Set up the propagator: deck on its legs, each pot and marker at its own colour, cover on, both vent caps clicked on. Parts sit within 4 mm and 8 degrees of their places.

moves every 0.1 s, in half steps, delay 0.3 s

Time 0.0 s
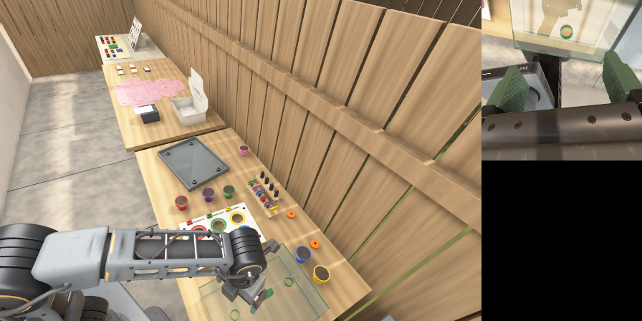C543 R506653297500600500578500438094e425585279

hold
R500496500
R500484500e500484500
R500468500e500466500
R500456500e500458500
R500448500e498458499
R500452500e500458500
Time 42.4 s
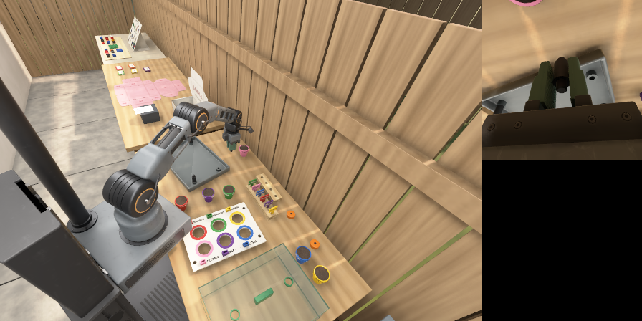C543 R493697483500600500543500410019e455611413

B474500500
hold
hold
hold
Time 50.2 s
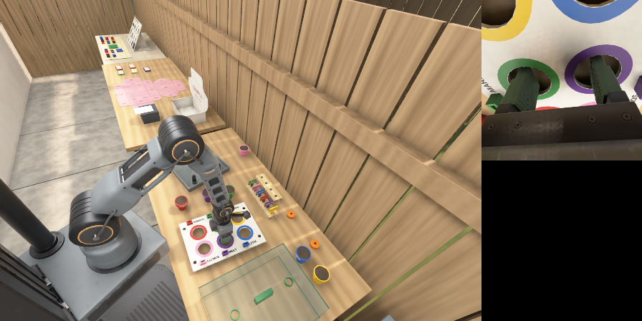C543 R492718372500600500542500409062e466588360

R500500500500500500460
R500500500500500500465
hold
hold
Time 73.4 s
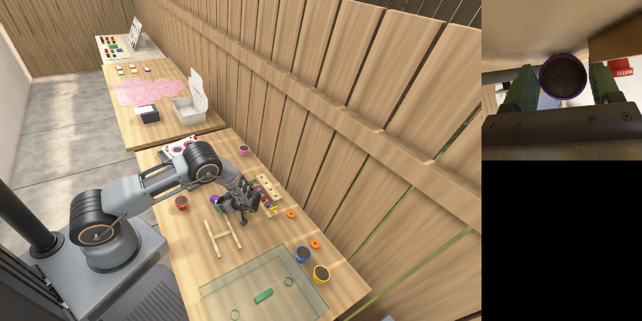C543 R488716410437564543444500417057e477614367

R500450500500500500493
R499428502504496498504
R499414506506492494500
R492412516511480490500
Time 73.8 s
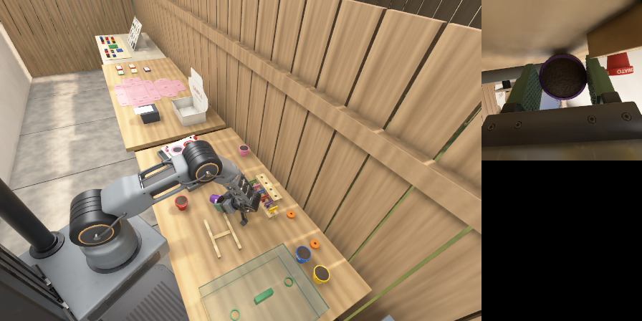C543 R488712410437564543444500417056e475609366

R488418528519468484500
R484438539529454475500
R478458548535442469500
R473480556540434468500
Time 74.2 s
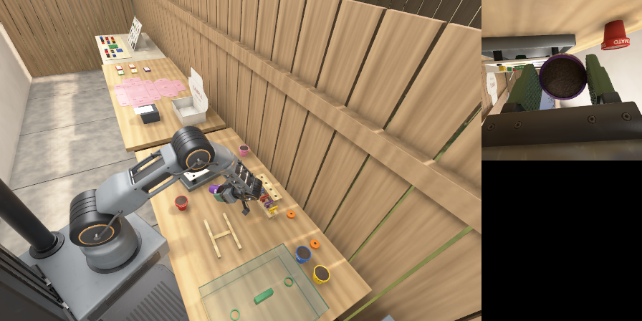C543 R487694413436566540453509412056e468596366

R471494560543428467500
R468502560545426468500
R466502561545426468500
R463502562545426471500
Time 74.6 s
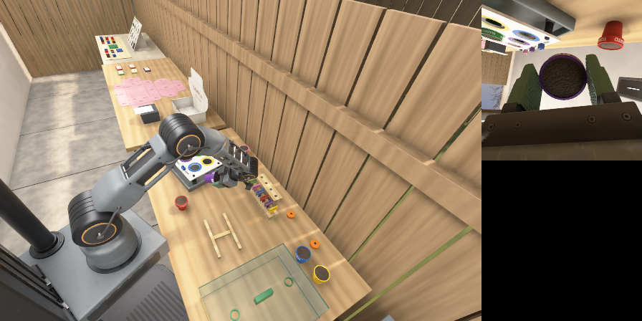C543 R481686423436570530502541409056e462594373

R461502561545424471500
R460504560546424474500
R457502560545422476500
R454500561544422477500
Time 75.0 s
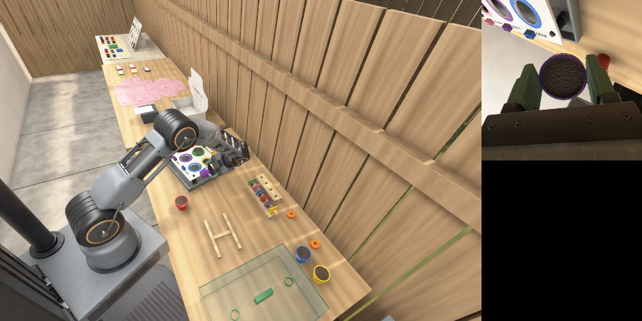C543 R473686437438576519557560444056e456595382

R450500561543420479500
R448500560544420482500
R446500559544420482500
R442500558544420482500
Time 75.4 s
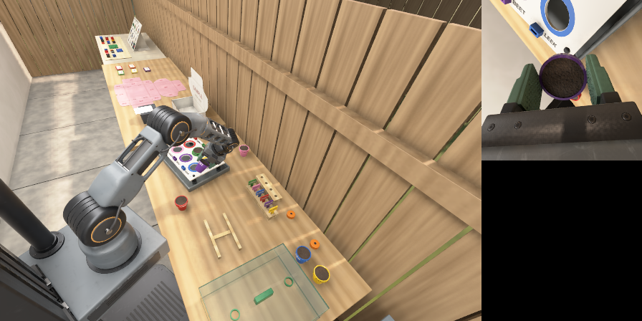C543 R463687450444582511583556509056e449598390

R440500557543418484500
R437500558542416485500
R438500553539420486500
R445504544533434487500
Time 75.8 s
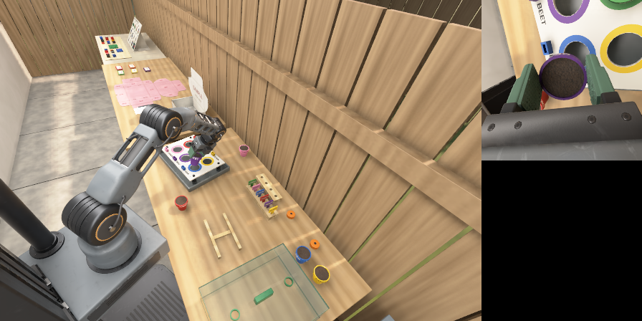C543 R450687463450587506563531571056e441601396

R460508532524452491500
R478518517514472497500
R491524507505490499500
R500516500
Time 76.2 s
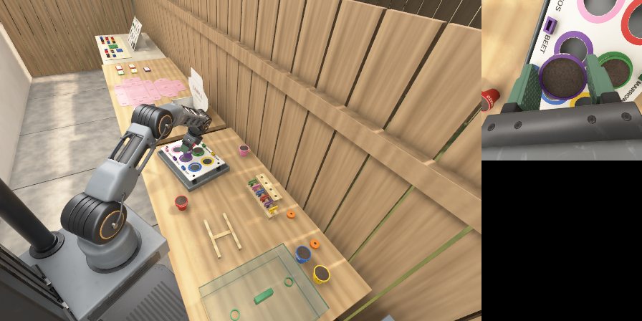C543 R437688473457590504516504599056e433604401

hold
hold
R500500500
R500502500
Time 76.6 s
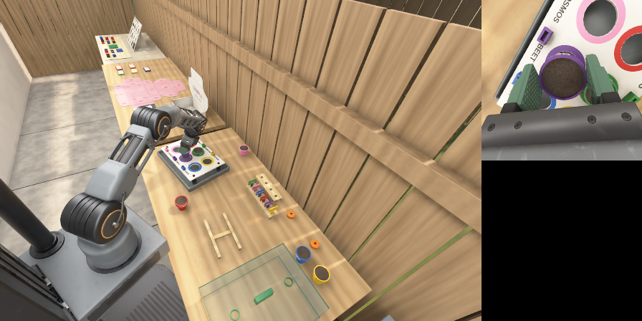C543 R435692475457590504508500600056e433606402

R500514500
R498528499
R498532499
R500528500
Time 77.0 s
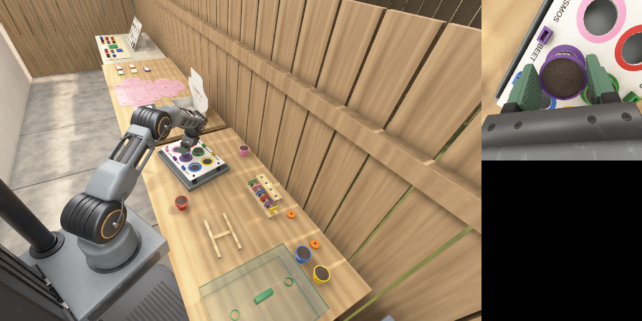C543 R435692475457590504508500600056e433607403

R500524500
R500526500
R500526500
R500522500
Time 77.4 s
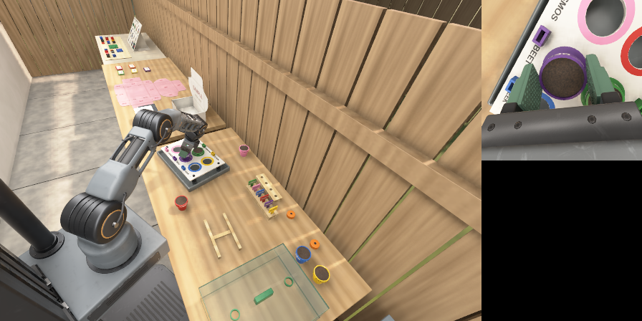C543 R435699475457590504508500600056e433611404

R500514500
hold
hold
R501500498500500500516
